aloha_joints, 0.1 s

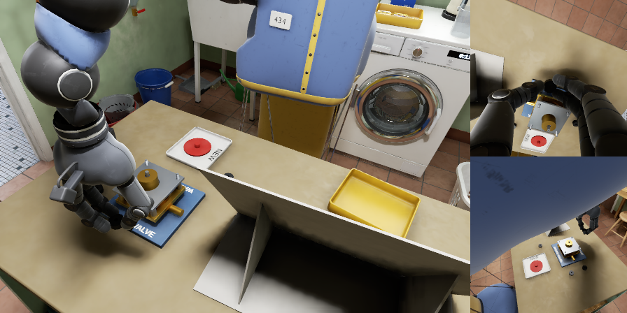R joints 123 21 -128 90 -66 31 -124, 850 -132 119, -2 0 -100, 15 -99 0, 14, tips 0 -19 176, 15 17 178, -15 18 178. Torso joints 580. Camera 1090 161 552, -71 -25 -66, -36 93 3
[2.149, 0.368, -2.226, 1.566, -1.154, 0.547, -2.158, 0.09, 0.000, -0.019, 0.176, 0.015, 0.017, 0.178, -0.015, 0.018, 0.178, 0.580]

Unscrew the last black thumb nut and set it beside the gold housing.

[2.063, 0.383, -2.180, 1.537, -1.178, 0.470, -1.773, 0.00, 0.000, -0.009, 0.172, 0.015, 0.008, 0.175, -0.015, 0.009, 0.175, 0.581]
